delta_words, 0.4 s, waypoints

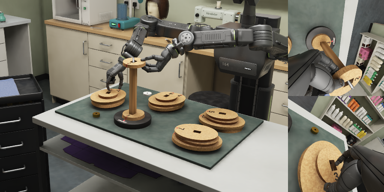R -125 648 1772, -4 100 -2, -87 -5 -48, 29, tips 13 11 104, 13 68 105, 5 37 63, -8 34 56, -18 33 50. L 7 464 1563, -99 -6 -14, 5 -99 11, 8, tips 13 -27 104, 17 -48 106, 3 -47 106, -11 -45 103, -24 -43 92. Base. Camera 1591, 1 36 93, 100 -2 0

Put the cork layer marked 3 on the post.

R right 2 down 19 near 1 tipaway 0 close 1t500501500i500500500m500500500r500499500l500500500 L up 1 close 8t500484494i500509497m500505498r500502499l500499500 B500500500
